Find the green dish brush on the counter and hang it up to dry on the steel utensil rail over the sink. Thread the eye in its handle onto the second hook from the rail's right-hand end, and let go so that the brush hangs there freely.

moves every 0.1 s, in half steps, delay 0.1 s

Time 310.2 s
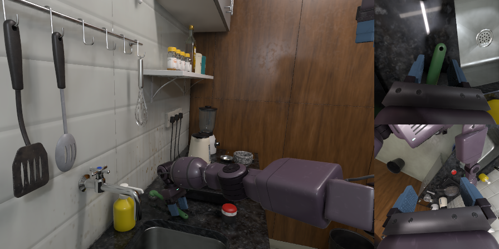C511 R625473408500600500413500450094e693470441 L498640463535590475441500419052e542580415

Le497502494
hold
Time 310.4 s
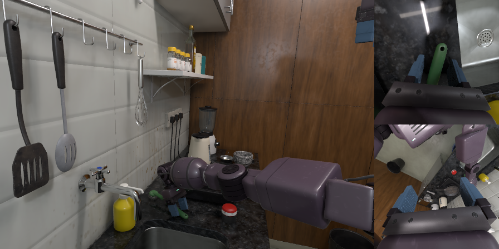C511 R625473408500600500413500450094e693470441 L498640463535591475441500419052e541580414

L500500500500500500460
L500502500500500500460
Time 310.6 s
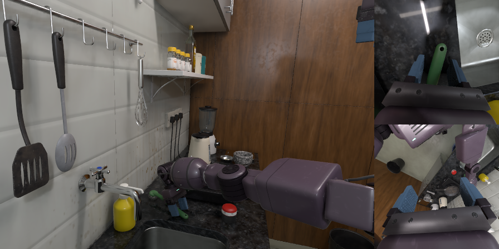C511 R625473408500600500413500450094e693470441 L498640463534591475441500419052e541580414

L500500500500500500460e500500500
L500500500500500500460
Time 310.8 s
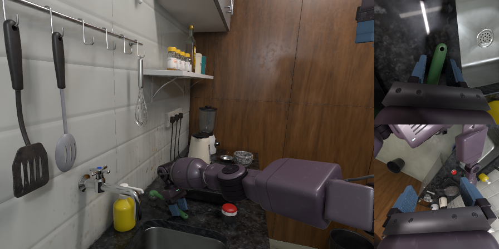C511 R625473408500600500413500450094e693470441 L498640463535590475441500419029e541580414

L500500500500500500471
hold
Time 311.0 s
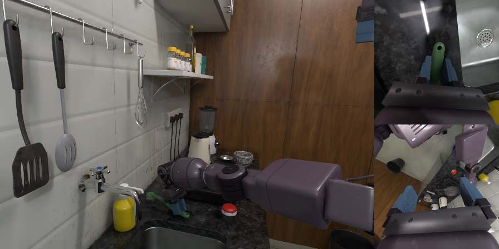C511 R625473408500600500413500450094e693470441 L498640463534591475441500419024e541581413

hold
hold
R500500500 L500500500500500500500
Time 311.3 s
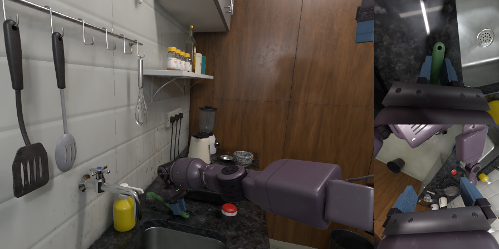C511 R625473408500600500413500450094e693470441 L498640463534591475441500419024e541581413

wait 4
L501478499
L504456499
